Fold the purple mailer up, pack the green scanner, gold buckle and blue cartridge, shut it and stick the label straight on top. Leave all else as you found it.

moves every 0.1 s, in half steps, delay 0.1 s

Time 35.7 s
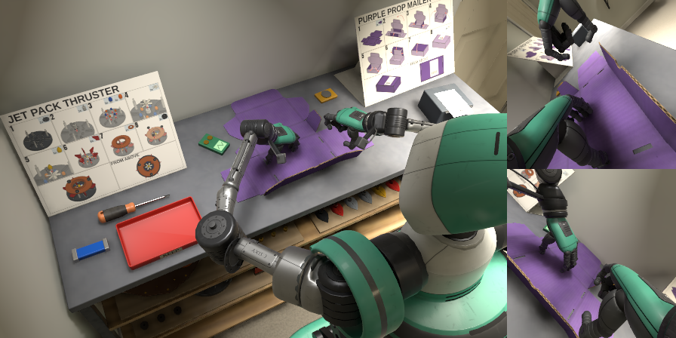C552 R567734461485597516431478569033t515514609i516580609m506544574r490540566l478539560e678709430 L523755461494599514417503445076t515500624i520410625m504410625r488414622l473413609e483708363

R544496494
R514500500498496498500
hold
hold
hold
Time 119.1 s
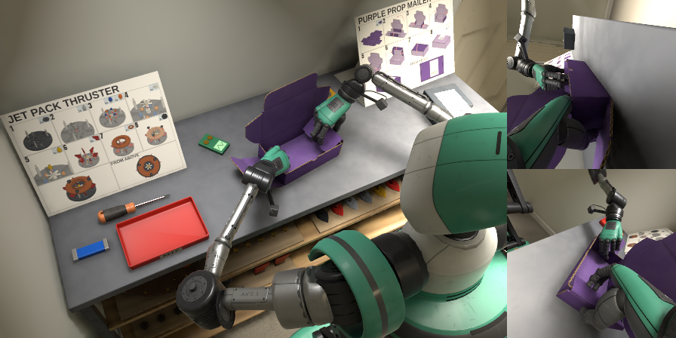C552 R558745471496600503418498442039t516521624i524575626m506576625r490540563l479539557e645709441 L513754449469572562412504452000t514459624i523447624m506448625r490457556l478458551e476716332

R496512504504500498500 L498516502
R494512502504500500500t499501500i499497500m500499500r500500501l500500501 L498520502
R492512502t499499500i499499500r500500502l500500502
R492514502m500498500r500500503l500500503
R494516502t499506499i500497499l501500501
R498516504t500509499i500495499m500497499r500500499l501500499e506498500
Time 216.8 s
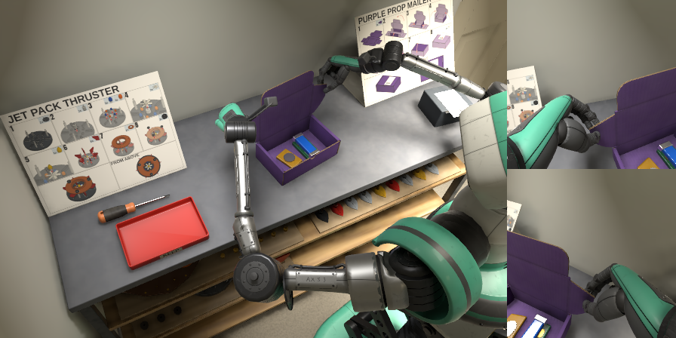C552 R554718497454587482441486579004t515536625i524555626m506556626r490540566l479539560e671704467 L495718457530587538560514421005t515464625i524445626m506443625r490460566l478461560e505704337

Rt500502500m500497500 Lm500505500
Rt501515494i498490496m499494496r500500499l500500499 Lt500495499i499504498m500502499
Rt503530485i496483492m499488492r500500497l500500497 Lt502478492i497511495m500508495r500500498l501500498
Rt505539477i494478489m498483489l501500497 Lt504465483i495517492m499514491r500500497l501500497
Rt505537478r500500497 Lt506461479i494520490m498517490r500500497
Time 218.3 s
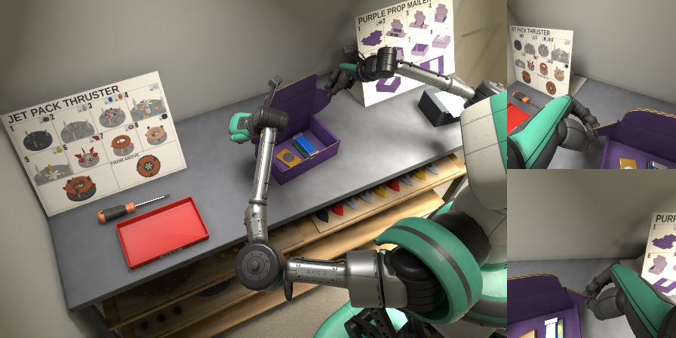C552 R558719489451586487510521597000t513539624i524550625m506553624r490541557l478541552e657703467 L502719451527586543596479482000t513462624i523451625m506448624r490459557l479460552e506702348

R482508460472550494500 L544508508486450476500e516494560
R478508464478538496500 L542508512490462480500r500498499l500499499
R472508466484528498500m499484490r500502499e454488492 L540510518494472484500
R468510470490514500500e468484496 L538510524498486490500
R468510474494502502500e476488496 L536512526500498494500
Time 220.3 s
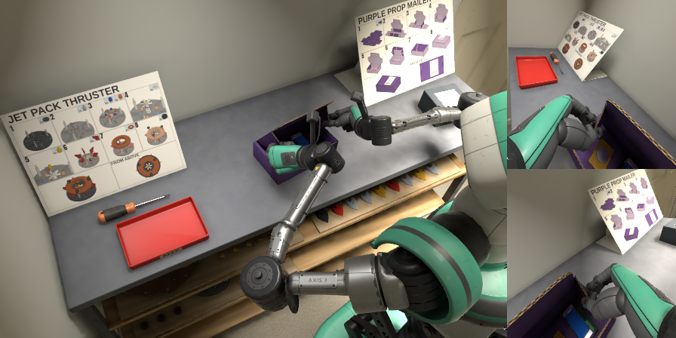C552 R557732469427561530546511588001t521538624i525557627m507552624r490543555l478542551e659714464 L519732444497561579599489513000t522462624i524443627m506451623r490457556l478458551e509715334

R514538488508494518500e542548478 L506534488520504500500t498462479i493528487
R508520492490500514500e526540478 L504516492510498486500
R504510498478504510500t504539478i493476489e514536478 L500506496504494476500
R504506502474506508500e510532480 L498500498500494474500t500461477i493524488
R502504502480502506500 L498498502500498482500
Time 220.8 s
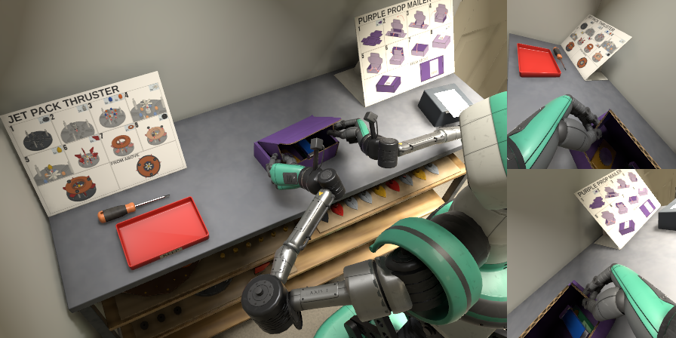C552 R561737468422551535549517586001t517538624i525554627m507554624r490543555l478542551e663725458 L519737441495552585597482517000t519463624i525447626m506450623r490457556l478458551e509717330

Rt506539477i493479489m497481489 Lt502460477i494520490m498515491
R500506498 L500500502
hold
Rt508540477i493480490
Rt506532485i494485494m498485493 Lt503462480i496517492m498514493
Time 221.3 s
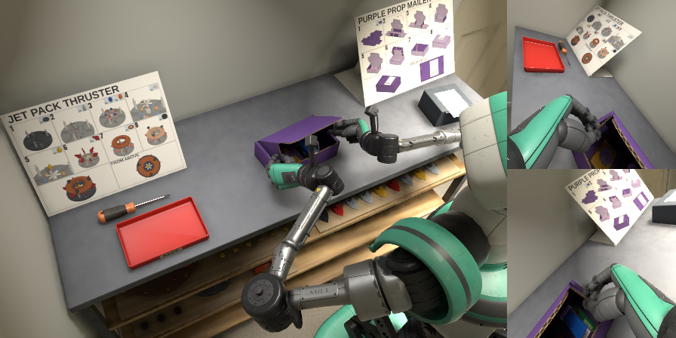C552 R561737469421551535551522583001t517537624i525553626m507554624r490543555l478542551e663725457 L519737441496552585596478518000t518464624i523449626m506450623r490457556l478458551e509717330

Rt502511496i498495498m499495498 Lt502468485i497513494m499510495
Rt500499500i501500500m501500500 Lt502473488i498511495m499508496
Rt499499500i502501500m502502500 Lt500476490i498509496m498507497
Rt498499500i501502500m501503500 Lt500478492i498508497m498507498
Rt499499499i501502499m501503500 Lt500480493m499506498
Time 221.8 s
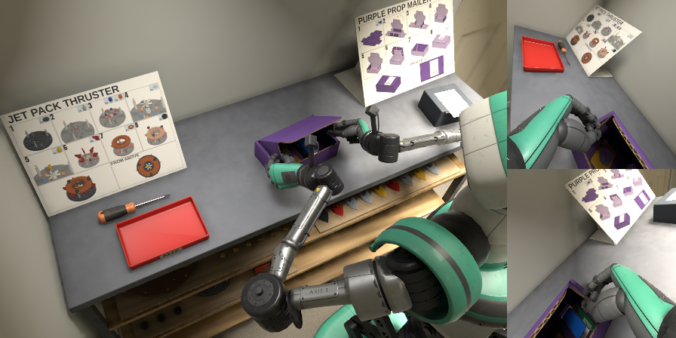C552 R561737468421552532549523584006t517534624i525556626m507555624r490543555l478542551e664725457 L519737441496552585596478518000t519464624i524448626m506449624r490457556l478458551e509717330

Rt499495500i501508500m501506501r500499501l500499501 L502500500500502498500t501482494i498508498
Rt499490500i500514499m500511501r500499502 Lt501483494m499505498
Rt498493500i500514498r500499505l501498505 Li498507497m499506497
Ri498506499r500499504l501499503 Lt501484494
Rt499500500i498500500m499505501r500499506l501499505 Li498505498
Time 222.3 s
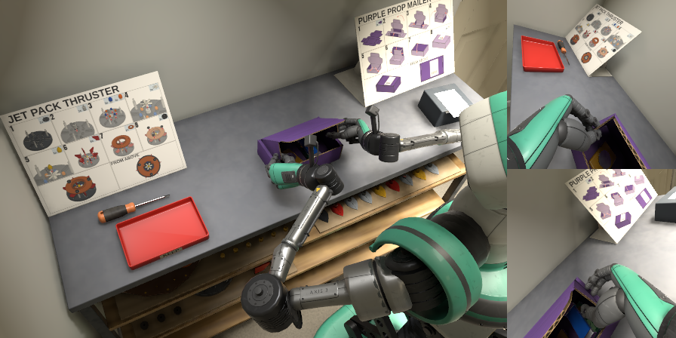C552 R561737468420552531548523584026t515526624i525570624m507564624r490542560l478540555e664725458 L519737441497552585596477518000t519463625i524449626m506449624r490457556l478458551e509716330

Ri498497501m499505502r500499505l500499504 Lt501485494
R502498500500500498500m499505502r500499505l500499504
R508478488502496492500m499506502r500500502e496510492 Li499504498
R520456482502492486500r500500501e494506496 Lt502484495
R538444502490494480500m500499500e504486510
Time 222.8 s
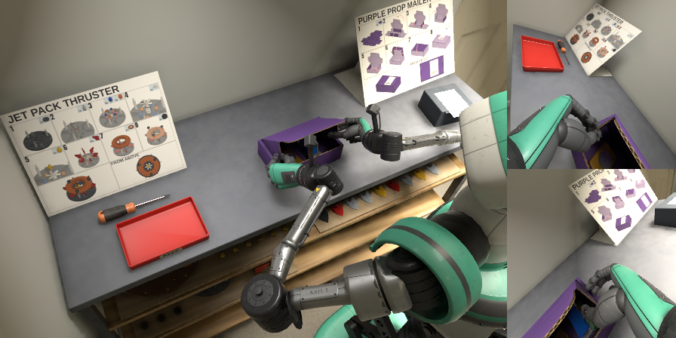C552 R563732466422556529547520586027t515526624i523567625m506570626r490540566l478539559e664726457 L519737441497552585596477517000t519464624i523450626m506449624r490457556l478458551e509716329

R552444528478494472500t500502500i500497500m500496499e514468520
R540442548478484468500i500495500m500494499e514454526
R520442556486474466500t500499500i500495500m500494500e504446530
R494446552498464466500t500498500i500495500m500495500 Lt503484494i500502499
R474452542508458468500i500495500m500495500
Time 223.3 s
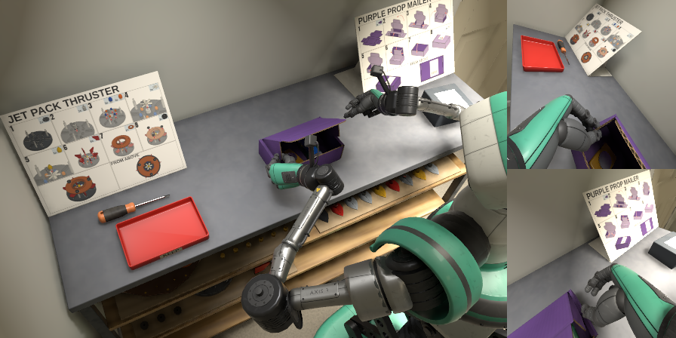C552 R571718476439579508536519591021t515526624i523562626m506563625r490540566l478539560e665714464 L519737441497552585596477517000t519464625i524450626m506449624r490457556l478458551e509717329

R464462528512456470500i500495500m500495500
R458470514514456472500i500498500m500498500
R452480498514456472500t500506499i500498499m500499499
R448488484512456472500t500502500i500499500m500498500
R444494474512456472500t500505500
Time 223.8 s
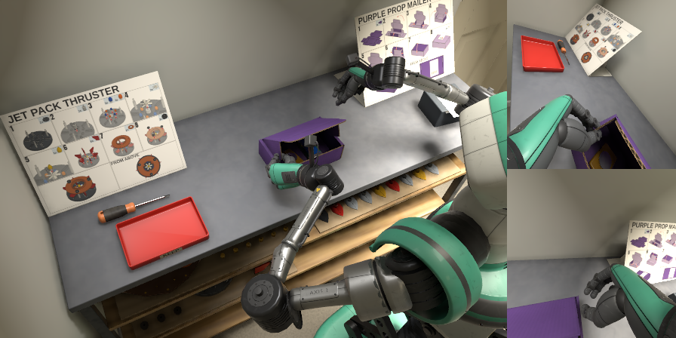C552 R560712478462593496498504600014t515529624i523557625m506558625r490540566l478539560e654705467 L519737441497552585596477517000t519464625i524450626m506449624r490457556l478458551e509717329

R442498466512456472500t500504500
R442498464512456472500t500505500e444466494
R442500462512456472500t500504501e444466492
R440502462512456472500t500504501e440470486
R438510460512458474500t500501500i500499500m500499500e438476482
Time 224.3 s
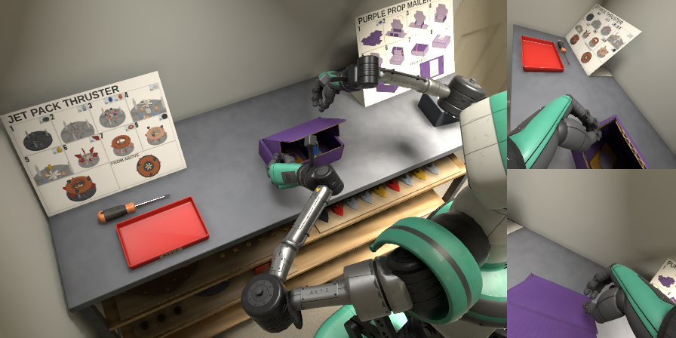C552 R545712468491600496457499590007t515535625i523557626m506557625r490540566l478539560e638696464 L519737441497552585596477517000t519464625i524450626m506449624r490457556l478458551e509716329

R442522462508470482500t500503500
R452538468504484492500
R472528482502494498500
Ri500501500
Lm499507497
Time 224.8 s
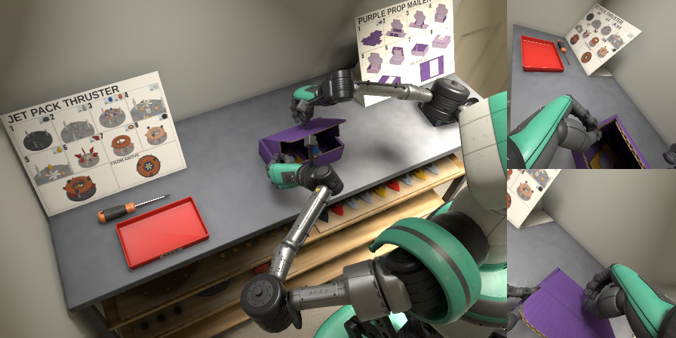C552 R535718462500600500444500583003t515537625i523556626m506556625r490540566l478539560e629696460 L519737441497552585596477517000t519464625i524450626m506449624r490457556l478458551e509717330

hold
hold
Li498506498m501497502
R508500494500506500500 Lm501497501
R524502484500516500500
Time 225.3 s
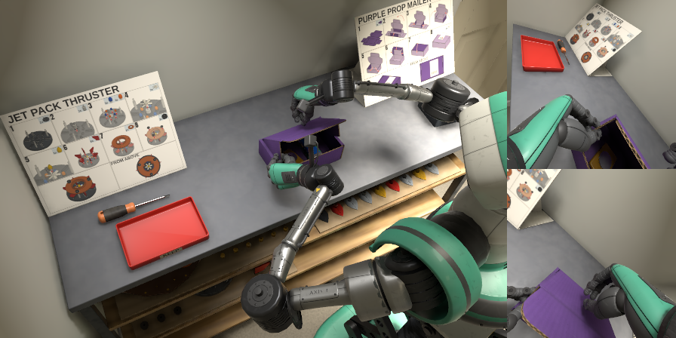C552 R536718462500600500446500584004t515537625i523557626m506556625r490540566l478539560e629696461 L519737441497552585596477517000t520463624i524449626m506453622r490457556l478458551e509717329

R526502482500518500500 Lt501493498i499503499m499500500
R514500490 Lt499500500i501500500m500501500
Lt500501500i500499500m499500500
Lt500501500i500498501m500499500
Rt499498500 Lt500501499i500496501m500497500
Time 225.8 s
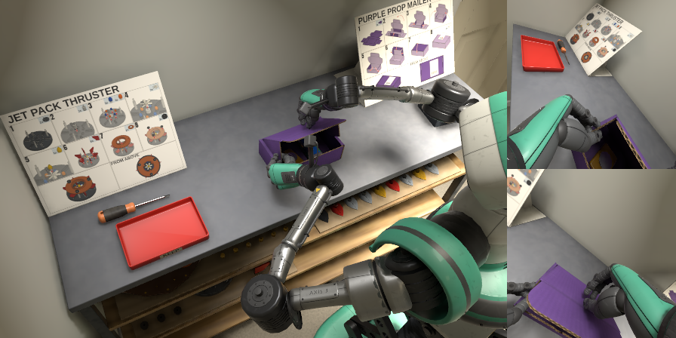C552 R539718459500600500453500588003t515539625i523557626m506556625r490540566l478539560e629697461 L519737441497552585596477517000t519466625i524448626m505453622r490457556l478458551e509716329

Lt500502499i501494501m500496500
Lt498508500i500486500m500488502r500502504l500501503
Lt497510501i500485500m501484503r500501503
Lt497507500i499490499m501486502r500502507l501502506
Lt498501500i499497499l500501503
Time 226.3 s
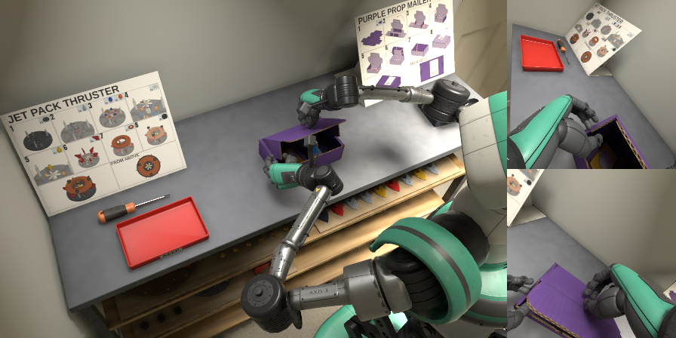C552 R539718459500600500452500588003t515538624i523557626m506556625r490540566l478539560e629697461 L519737441497552585596477517025t517475625i524432627m506437624r490459560l478460555e509717329

Rt500498500 Lm500496501r500500504l500500503
Lt499499500r500500502l500500502
Rt500497500 L502484494496508502500r500500502
L506460484490524506500l501500501
L490442474480530502500l501500501
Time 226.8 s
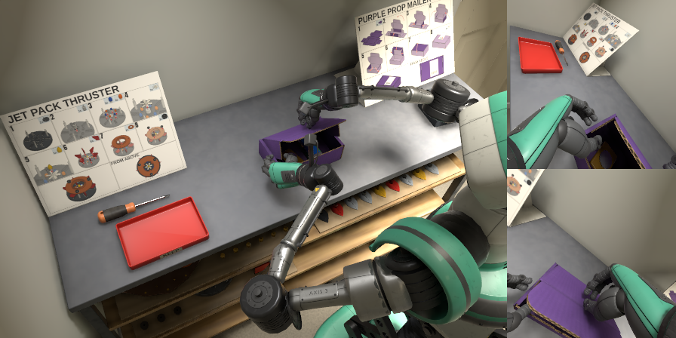C552 R539718459500600500452500588004t515537624i523557626m506556625r490540566l478539560e629697461 L520733440503555583597479510026t515474624i524432626m506433625r490459565l478460558e508713327

Rt499498501 L458438466466522492500
R504508492 L438444476460522488500t500505500i500495500m500494500
R510524482 L436454498462530492500t500511500i500490500m500489500l500501501
R514538476 L446462520466540500500t500516500i500485500m500485500
R514542474 L460470536474548506500t500517500i500484500m500484500e492476542
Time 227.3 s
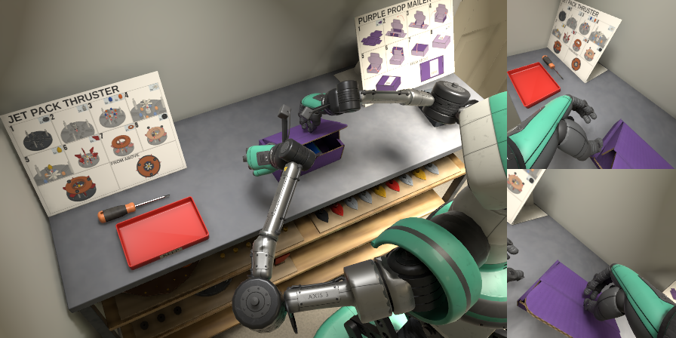C552 R541722456500600500452500588003t515538624i523557626m506556625r490540566l478539560e631699461 L507720436526578557596474491047t515484624i524422626m506422625r490459566l479461560e504701325

R514542476 L470478544478552508500
R512544480 L474480544480552508500
R510546484e512518500 L480484544480552510500
R506546488t500496501 L486486544480552510500
R504538492 L494490542480552510500
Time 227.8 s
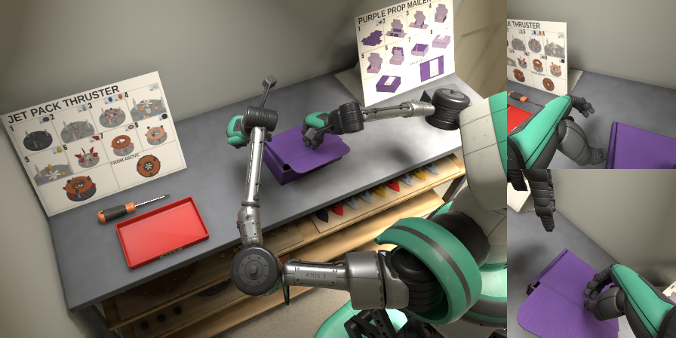C552 R544734451500600500453500588003t515538624i523557626m506556625r490540566l478539560e633705460 L501716447541588523583475451069t515495624i524411626m506411625r490459566l478461560e504696342

R504520496 L502496540480552510500
R502504498 L512500538480552510500
Rt500497501 L520504538482552510500
L528510536482552510500
L536514534480552510500
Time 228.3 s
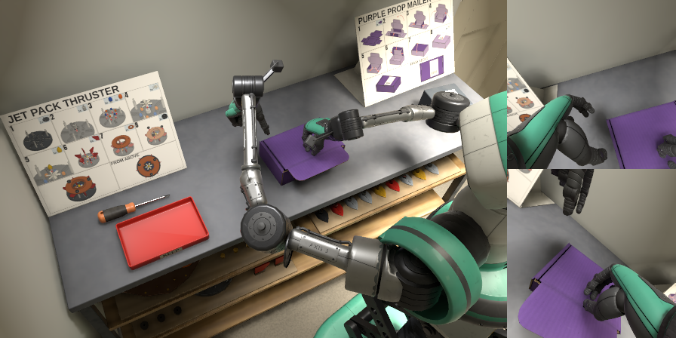C552 R544737451500600500452500588005t515536625i523557626m506556625r490540566l478539560e634706460 L504717456536592487553468422069t515495624i524411626m506411625r490459566l478461560e510691363

L542514532480552510500
L544516532482552510500
Rt500499501 L546518532482552510500
L546516532480552510500
L548520532480552510500
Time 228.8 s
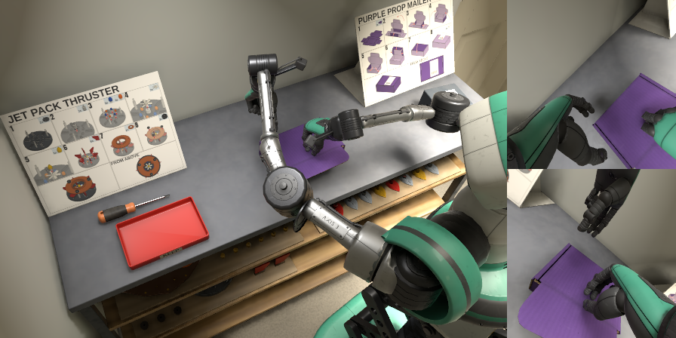C552 R544737451500600500452500588005t515536625i523557626m506556625r490540566l478539560e634706460 L515721463514589456515454412069t515495624i524411626m506411625r490459566l478461560e523685382

L550526534482552510500
Rt500499500 L550536530486542508500
L546548522490524504500e560496534
Rt499500499 L530542512496510502500e528500518
L510518504
